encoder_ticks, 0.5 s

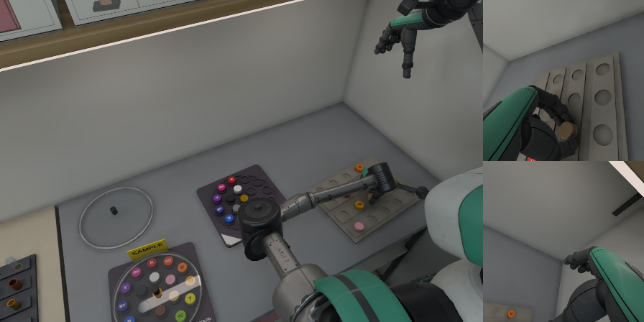R joints 104 22 -42 80 51 -114 36, 570 -133 424, 0 0 -100, 100 0 0, 96, tips 15 -12 123, 21 106 124, 4 106 125, -13 107 122, -28 104 102. L joints 80 15 -88 101 43 -67 52, 451 -134 29, 0 1 -100, -77 64 0, 25, tips 15 -27 124, 24 -65 125, 6 -67 125, -9 -40 65, -21 -39 59. Torso joints 224. Base. Camera -14 377 821, 66 -14 -73, -24 -97 -3
3230,2295,1574,2954,2631,748,2462,96,15,-12,123,21,106,124,4,106,125,-13,107,122,-28,104,102,2954,2217,1051,3199,2539,1289,2637,25,15,-27,124,24,-65,125,6,-67,125,-9,-40,65,-21,-39,59,224,0,0,2048

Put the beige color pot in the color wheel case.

3230,2295,1574,2954,2631,748,2462,96,15,-12,123,21,106,124,4,106,125,-13,107,122,-28,104,102,2953,2216,1050,3199,2537,1289,2638,6,16,-37,123,23,-60,124,6,-61,124,-10,-40,63,-21,-39,57,224,0,0,2048
